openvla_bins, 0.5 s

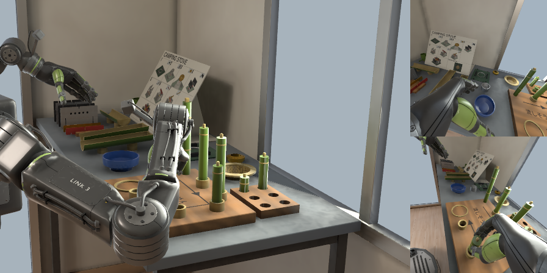R -122 98 1387, -38 85 37, 32 -26 91, 18, tips 16 30 125, 21 63 126, 4 61 126, -10 40 66, -21 39 59. L -361 -111 1730, 56 81 -19, -57 20 -80, 96, tips 15 12 123, 21 -106 124, 4 -106 125, -13 -107 122, -28 -104 102. Base. Camera 582, 2 -96 -27

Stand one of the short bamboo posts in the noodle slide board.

127 141 132 130 129 126 7 128 128 128 128 128 128 128 128 128 128 128 128 128 128 128 128 128 128 128 128 128 255 128 128 128 128 128 128 128 128 128 128 128 128 128 128 128 128 128 128
